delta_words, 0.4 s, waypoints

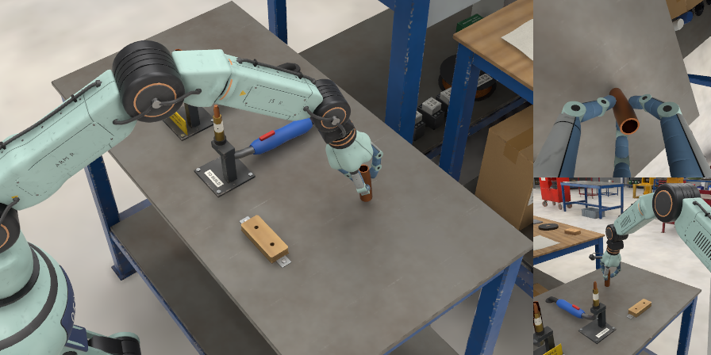R 144 1208 1110, 33 94 12, 84 -23 -49, 22, tips 0 -19 147, 16 10 146, -17 9 146. Base. Camera 2081, -4 73 68, 100 5 0

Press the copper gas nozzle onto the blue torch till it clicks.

R left 59 up 54 away 17 tipnear 1 ccw 6 tipleft 1 close 15t500515492i483488491m518491490 B500500500
